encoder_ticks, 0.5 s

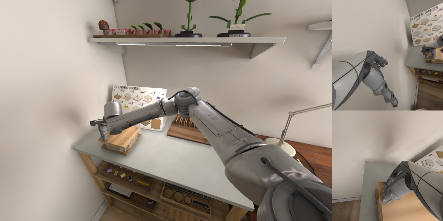R joints 87 34 -91 88 59 -46 79, 748 53 78, -6 21 -98, 97 26 0, 3, tips 17 37 122, 19 66 124, 7 47 72, -11 45 64. L joints 101 84 -70 96 -89 80 -142, 604 303 379, 0 0 -100, -100 0 0, 104, tips 9 10 133, 25 -112 135, 6 -113 135, -11 -113 131. Torso joints 681. Base. Head -27 30. Camera 137 -39 554, 77 -39 -51, -45 -89 0
3039,2431,1014,3052,2714,1527,2944,3,17,37,122,19,66,124,7,47,72,-11,45,64,3202,2999,1250,3145,1037,2957,427,104,9,10,133,25,-112,135,6,-113,135,-11,-113,131,681,0,0,2048,1744,2392

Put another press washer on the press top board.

3039,2430,1014,3051,2714,1527,2944,14,16,30,122,18,72,124,7,47,78,-11,43,71,3202,2999,1250,3145,1037,2957,427,104,9,10,133,25,-112,135,6,-113,135,-11,-113,131,681,0,0,2048,1744,2392
